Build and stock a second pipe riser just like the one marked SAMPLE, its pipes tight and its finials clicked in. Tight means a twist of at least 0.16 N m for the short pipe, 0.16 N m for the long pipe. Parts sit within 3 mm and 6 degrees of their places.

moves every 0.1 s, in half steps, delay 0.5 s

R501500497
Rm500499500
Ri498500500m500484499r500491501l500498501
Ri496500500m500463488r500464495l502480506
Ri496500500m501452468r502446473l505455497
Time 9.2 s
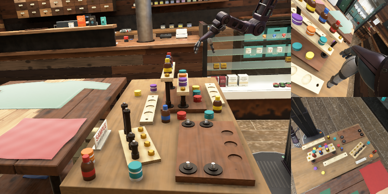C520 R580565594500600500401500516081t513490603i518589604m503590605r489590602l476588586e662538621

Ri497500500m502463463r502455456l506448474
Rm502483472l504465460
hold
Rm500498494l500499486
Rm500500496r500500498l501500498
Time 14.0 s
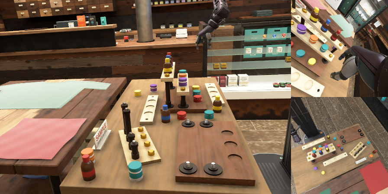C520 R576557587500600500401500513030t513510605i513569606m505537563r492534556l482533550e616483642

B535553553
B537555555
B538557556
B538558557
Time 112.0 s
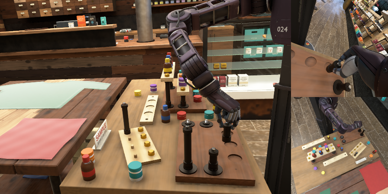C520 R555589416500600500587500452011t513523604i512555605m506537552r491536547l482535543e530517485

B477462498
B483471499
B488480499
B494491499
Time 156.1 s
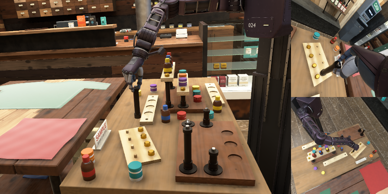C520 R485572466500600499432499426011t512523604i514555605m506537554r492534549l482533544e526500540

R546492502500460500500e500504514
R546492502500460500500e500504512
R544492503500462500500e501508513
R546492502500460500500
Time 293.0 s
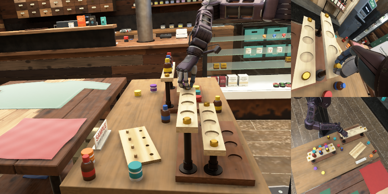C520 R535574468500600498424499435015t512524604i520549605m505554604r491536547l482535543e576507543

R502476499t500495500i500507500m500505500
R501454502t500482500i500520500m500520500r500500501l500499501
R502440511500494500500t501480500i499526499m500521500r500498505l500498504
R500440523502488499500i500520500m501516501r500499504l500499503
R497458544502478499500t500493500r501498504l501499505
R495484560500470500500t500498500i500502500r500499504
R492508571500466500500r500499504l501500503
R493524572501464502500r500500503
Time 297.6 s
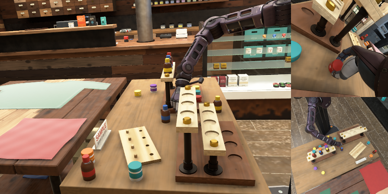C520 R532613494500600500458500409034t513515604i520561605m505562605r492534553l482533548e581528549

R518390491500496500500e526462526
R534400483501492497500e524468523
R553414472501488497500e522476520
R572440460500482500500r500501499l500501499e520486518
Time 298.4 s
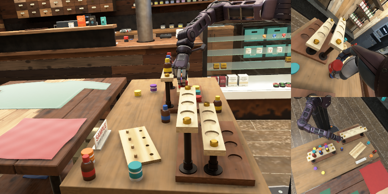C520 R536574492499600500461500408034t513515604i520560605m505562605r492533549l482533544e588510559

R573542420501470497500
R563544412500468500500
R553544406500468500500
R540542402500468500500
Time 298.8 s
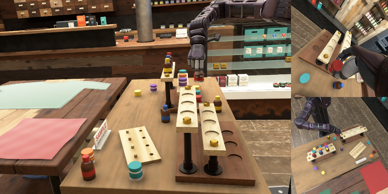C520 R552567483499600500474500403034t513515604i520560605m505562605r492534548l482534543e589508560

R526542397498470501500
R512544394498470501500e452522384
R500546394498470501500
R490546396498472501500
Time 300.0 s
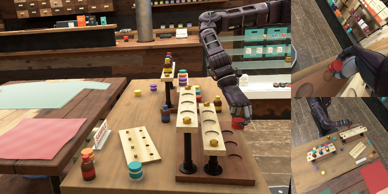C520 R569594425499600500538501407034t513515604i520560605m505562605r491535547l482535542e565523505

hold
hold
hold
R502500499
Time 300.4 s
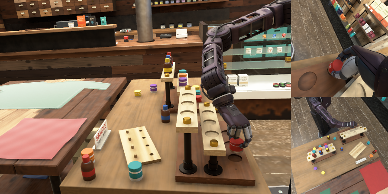C520 R563603409500600500549500413034t513515604i520560605m505562605r491535547l482535542e570535486

R502504499
R502506499
R503506501498500501500
R503506501
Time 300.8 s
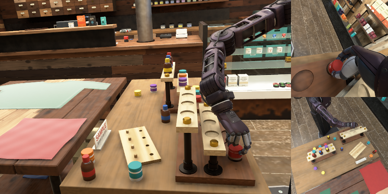C520 R562606408499600500550500414034t513515604i520560605m505562605r491536547l482535542e572538484

R502506499
R502506499
R502508499
hold
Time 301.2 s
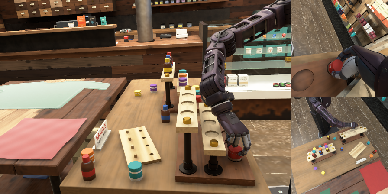C520 R562607408499600499550500414034t512515604i520560605m505562605r491536547l482535542e572539483

hold
hold
R502502499t500510499i499496499m500495499
R502504499t500499500i500499500m500499500
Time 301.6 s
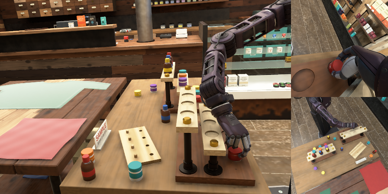C520 R562609408498600499550500414034t512515604i520560605m505562605r491536547l482535542e572540483

R503502501t500498500i500502500m500502500
R503498501t500496500i500504500m500504500
R503478501t500491500i500512500m500511500r500500501l500500501e490478506
R505458504t500487500i500515500m500514500r500497503l500498504
R513442518500504500500t500491500i500512500m500511500r500498505l500499503
R523436537500506500500t500496500r500499503l501498505
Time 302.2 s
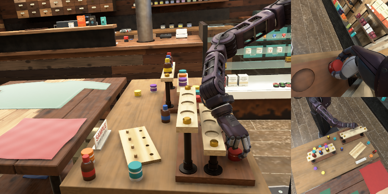C520 R562609408498600499550500414035t512514605i520560605m505562605r491536547l482535542e573540483

R533440562502508499500m500501500r500500502
R540446579501508497500r500500502l501499503e481438594
R540454588501510497500
R537462594501510497500r500500502l500500502
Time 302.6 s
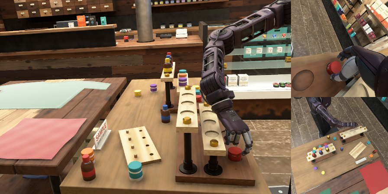C520 R562605408498600499550500414053t512505605i520571605m505572605r491535548l481535544e571537485

R532468598502512499500r500500502
R524472600502512499500
R517474603502512499500r500500502e526470606
R509478605501512497500r500500501e535478606
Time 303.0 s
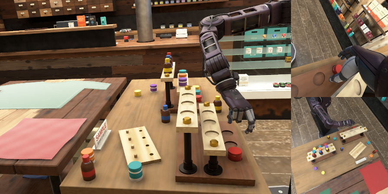C520 R568593420498600499545500411063t512501605i520577605m505577605r491534552l482533548e566525500

R500482606501512497500
R493486606502512499500
R483494605502512499500
R474504603502512499500
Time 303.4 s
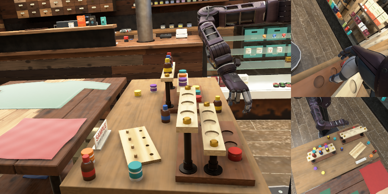C520 R574586443498600499537500407063t512501605i520577605m505577605r492534555l482533550e567516522

R469522599502512499500
R467538591502510499500
R468560574502508499500
R473574555503508501500e505516504
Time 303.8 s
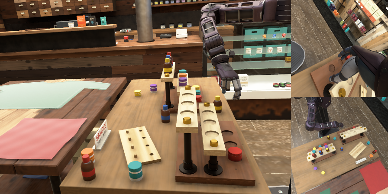C520 R573582462499600499529499404063t512501605i520577605m505577605r492534555l482533550e576513544

R482576535
R488570519
R495558508
R499544503
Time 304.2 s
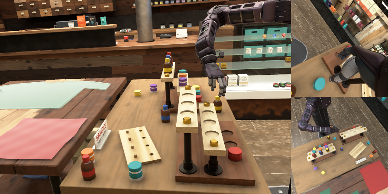C520 R566588485500600499521499402063t512501605i520577605m505577605r492534555l482533550e588516559

R502524499
hold
R502500499
hold
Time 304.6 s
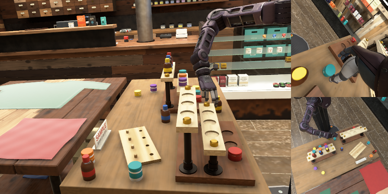C520 R563603492500600500518500402063t512501605i520577605m505577605r492534555l482533550e587520558

hold
R501514497500502500500t500504500i500494500m500495500
R498526497501502497500
R499528498
R501522497500500500500t500504500i500495500m501495500
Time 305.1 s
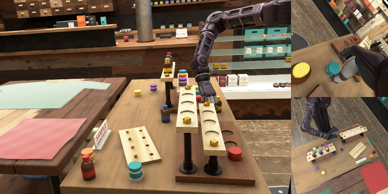C520 R562608492499600500518500402063t512501605i520577605m505577605r492534555l482533550e586523557

R502514499t500504500i500495500m501495500
Ri500495500m500495500
Rt500504500i500495500m500495500
Rt500504500i500495500m500495500
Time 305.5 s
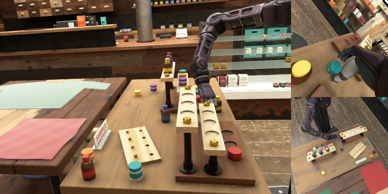C520 R562611492501600500517500401055t512504605i520572605m505573605r492534555l482533550e586525556

Rt500504500i500495500m500495500
Rt500504500i500495500m500495500
Rt500504500i500495500m500495500
Rt501500500i500498500m500495500
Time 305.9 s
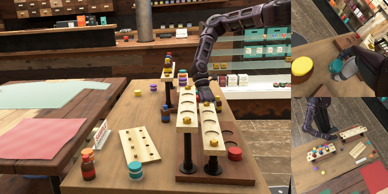C520 R562614492500600500517500401046t512508605i520566605m505567605r492534555l482533550e585527554

Rt501507499i500498499m500497499
Rt501515498i499495499m500495498r500500498l501500498
Rt501521496i499493498m500493497
Rr500500497
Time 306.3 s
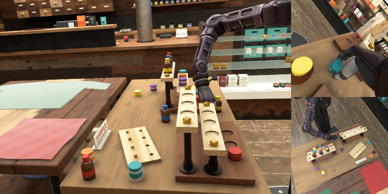C520 R562614492500600500517500401037t512512605i520561605m505562606r492534555l482533550e585527554

Rt501519496i499490498m499490497l501500498
R503484498r500500498
R504462495r500500498l500500498
R508438490500498500500
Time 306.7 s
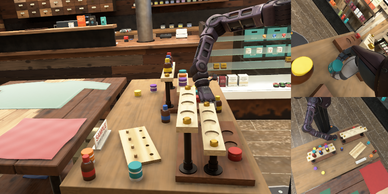C520 R562614492500600500517500401035t513513605i520560605m506561605r492534555l482533549e585527554

R514418482500496500500r500500498l500500498e511460517
R527416464500494500500
R540428440500492500500r500500498l500501498
R548454418500488500500
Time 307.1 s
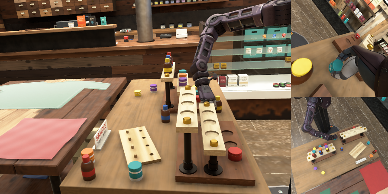C520 R562613492500600500517500401034t513514604i520560605m505561605r492533552l483533547e585526555

R546478403500484500500e450490442
R539502391500482500500t500519496r500501499l500501499e436498415
R527516387500482500500e434508397
R512526387499484498500e443518392
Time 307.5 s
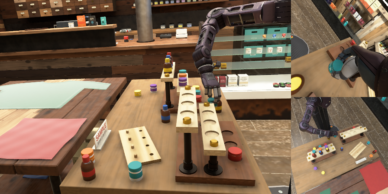C520 R566596486500600500520500402033t513514604i520559605m505561605r492533550l482533545e587519558

R497530389497484499500e454526392
R482530391498484501500r500501499l500501499
R468530395499484503500
R461528407498486501500
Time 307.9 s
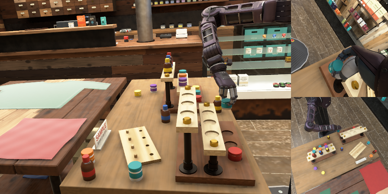C520 R575593466500600500531501405033t512514604i520559605m505561605r492534549l482534544e578516547

R460526421498488501500
R467524443498490501500t502519496r499501499
R479524466
R491518485
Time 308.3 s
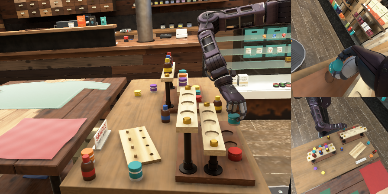C520 R573599443500600500542500409033t512514604i520559605m505561605r492535548l482535543e568521523

R497508495
hold
hold
hold
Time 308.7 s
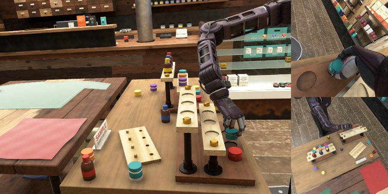C520 R566604429500600500549500413033t512514604i520559605m505561605r492535547l482535543e567531506

R502500499499498503500
R503502498500498504500
R504506500
R504506500
R503506501
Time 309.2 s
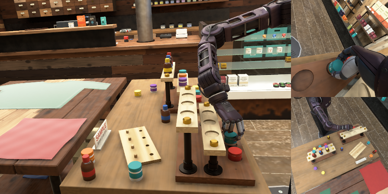C520 R565606428500600499550500413033t512514604i520559605m505561605r491536547l481535543e567534504

R502506499
R502506499
R503508498
R503506498
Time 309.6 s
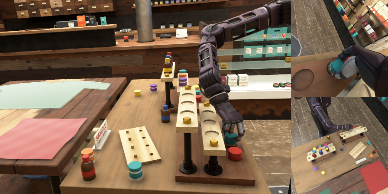C520 R565607428498600500551501414033t512514604i520559605m505561605r491536547l481535543e567534503

hold
hold
Rt500514498i499493499m501492498
R502502499t500505500i500498500m500497500
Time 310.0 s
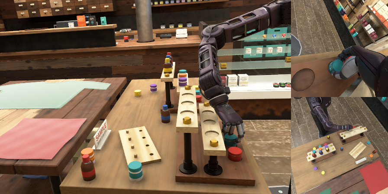C520 R565609428498600500550501414033t512514604i520559605m505561605r491536547l481535543e568535503

R502500499t500499500i500501500m500501500
R503496501t500497500i500503500m499503500e497490499
R501476502t500495500i500505500m500505500
R502454499t500486499i500518499m500517499r500499503l500499503
R500430500t500489500i500515500m500514500l501498504
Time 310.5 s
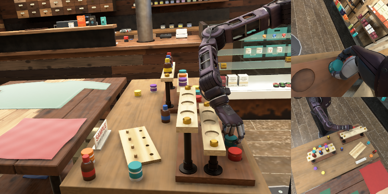C520 R565610427498600499550501414033t512514604i520559605m505561605r491536547l481535543e568535503

R498414504500502500500t501494500m501510500r500498506l501498505
R493402511500506500500i499502500r500499503l500500503e491434531
R488398519500508500500l500500502e494430536
R480400529502512499500t500501500r500500502l500500501e499436540
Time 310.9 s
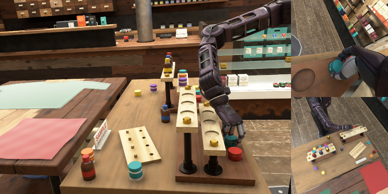C520 R565609428498600500550501414038t512511605i520561605m504563606r491536547l481535543e567533503

R472406538501516497500l500500501
R462418552500520500500l500500501
R455432563500524500500r500500502
R446448573500530500500e519468566
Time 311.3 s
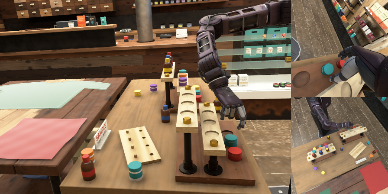C520 R564591429498600499549501413064t513501605i520577605m505577606r491534552l482533547e565523508

R442464578502532499500l501500501
R439476580502534499500
R437484584500534500500
R437490584500534500500l500499501e523500552
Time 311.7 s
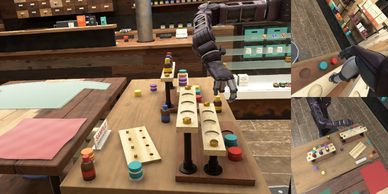C520 R559574435498600500541500409063t513502605i520576605m506577606r491534553l481534548e566511519

R440494582500532500500e523496545
R448498572502530499500
R454500562500526500500
R465504545500518500500
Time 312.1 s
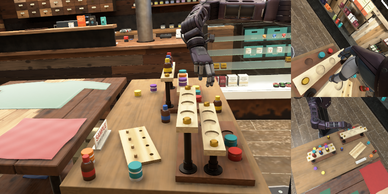C520 R545564453498600500517500401062t513502605i520576605m506577606r491534555l482534549e571507532

R477508531501512502500
R491506515503508501500
hold
hold
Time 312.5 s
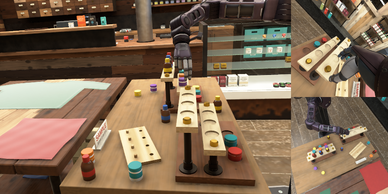C520 R532562470499600500493500400062t513502605i520576605m506577606r491534555l482533550e575507542

hold
hold
hold
B503494500
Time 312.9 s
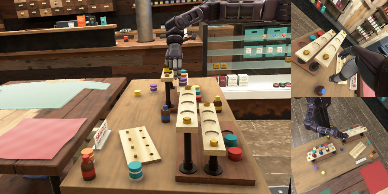C520 R527564477499600500483500401062t513502605i520576605m506577606r491534555l482533550e576508544

B508483500
B514472500
B519462500
B523454500
B525449500
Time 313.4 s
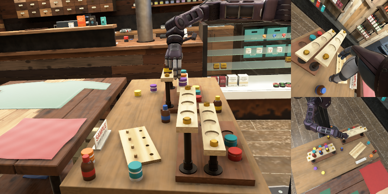C520 R527564477499600501483501401062t513502605i520576605m506577606r491534555l482533550e576508544

R500500500 B526448500
B526448500
B524452500
B521457500
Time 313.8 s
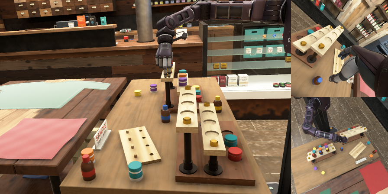C520 R518563485499600501483501401062t513502605i520576605m506577606r491534555l482533550e567508553

B517466500
B512476500
B507487500
hold
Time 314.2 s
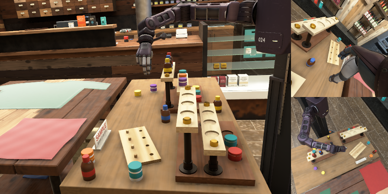C520 R495564505499600501483501401062t513502605i520576605m506577606r491534555l482533550e548508569

hold
hold
hold
hold
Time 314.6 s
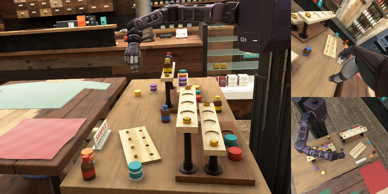C520 R484564514499600501483501401062t513502605i520576605m506577606r491534555l482533550e535508581

hold
hold
hold
R502510515500504500500
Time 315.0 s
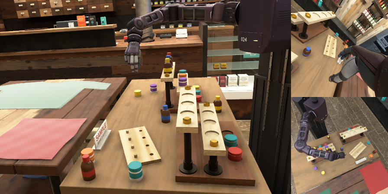C520 R485563514499600501483501401062t513502605i520576605m506577606r491534555l482533550e534508581

R500522538500510500500
R499536559500516500500
R499544574500520500500
R497550582500522500500
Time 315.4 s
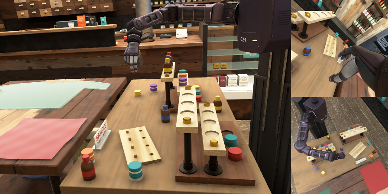C520 R484564514499600501483501401062t513502605i520576605m506577606r491534555l482533550e534508581

R497554586500522500500
R496556589500524500500
R496554589500524500500
R496554589500524500500e525514525
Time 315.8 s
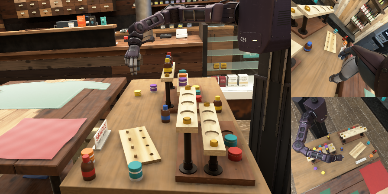C520 R484569523500600501475501403062t513502605i520576605m506577606r491534555l482533550e537510586

R496556589500524500500e522512520
R496556589500524500500
R496554589500522500500
R495552588501522502500
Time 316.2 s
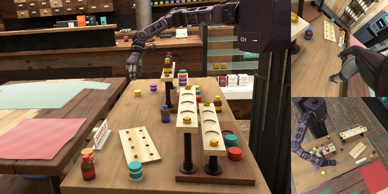C520 R482581542500600500459500409062t513502605i520576605m506577606r491534555l482533550e543515594

R496552585501522502500
R497546575501520502500
R499538559500516500500
R499530536500512500500
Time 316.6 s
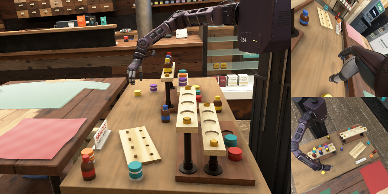C520 R481593561500600500444500417062t513502605i520576605m506577606r491534555l482533550e548518598

R500526519
R501514506
R503504501
hold
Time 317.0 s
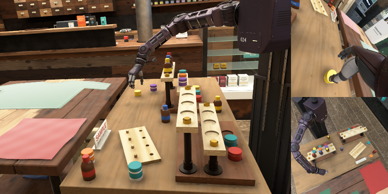C520 R480603578500600500432500426062t513502605i520576605m506577606r491534555l482533550e550523599

hold
hold
hold
R500496496
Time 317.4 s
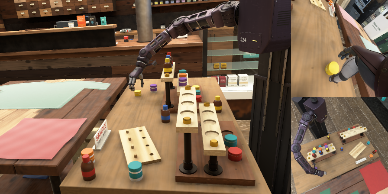C520 R480608582500600500430500429062t513502605i520576605m506577606r491534555l482533550e549527598

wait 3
R503514498502500499500t500504500i500495500m500495500
R504528500
R502530499t500504500i500495500e500528488
R502524499500502500500t500504500i500495500m500495500e499526491
Rt500504500i500495500m500495500e500516496
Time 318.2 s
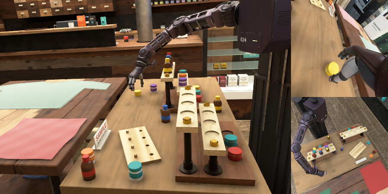C520 R479607582500600500430500429062t513502605i520576605m506577606r491534555l482533550e549527598

R502502499t500504500i500495500m500495500
Rt500504500i500495500m500494500
Rt500504500i500495500m500494500
Rt500504500i500495500m500494500
